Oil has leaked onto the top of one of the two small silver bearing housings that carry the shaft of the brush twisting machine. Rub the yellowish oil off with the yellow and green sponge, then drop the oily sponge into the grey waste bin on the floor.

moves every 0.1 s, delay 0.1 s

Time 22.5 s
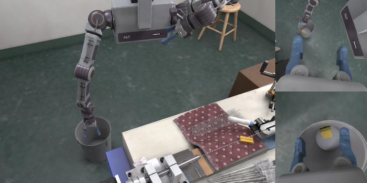C546 R428799440507590457402500483072e431689467 L528629452429565527528491596072e603599494

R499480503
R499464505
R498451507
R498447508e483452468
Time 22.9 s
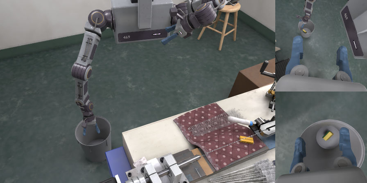C546 R427790441507590457402499482072e427680459 L528629452429565527528491596072e603599494

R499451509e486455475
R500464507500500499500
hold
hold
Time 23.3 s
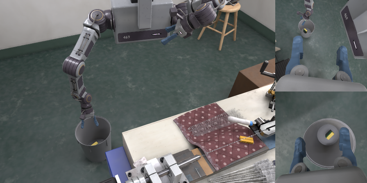C546 R427777444507590457402500483072e423668453 L528629452429565527528491596072e603599494

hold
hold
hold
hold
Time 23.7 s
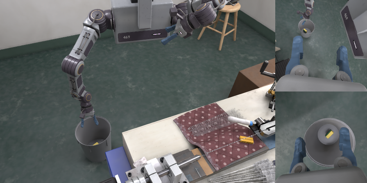C546 R427777444508590457402500482072e423668453 L528629452429565527528491596072e603599494

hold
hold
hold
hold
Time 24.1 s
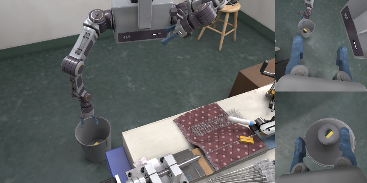C546 R427777444508590457402500482072e423668453 L528629452429565527528491596072e603599494

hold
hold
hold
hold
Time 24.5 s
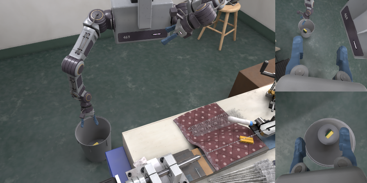C546 R427777444508590457402500482072e423668453 L528629452429565527528491596072e603599494

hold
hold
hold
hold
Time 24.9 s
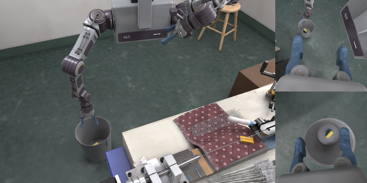C546 R427777444508590457402500482072e423668453 L528629452429565527528491596072e603599494

done
